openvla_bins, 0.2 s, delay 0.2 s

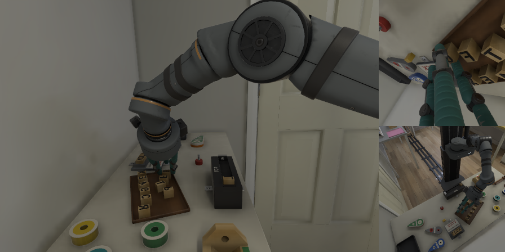R -71 126 661, 0 58 81, 6 81 -58, 30. Base. Camera 320, -4 -97 -25

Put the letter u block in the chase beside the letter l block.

128 120 126 128 127 127 50 128 128 128
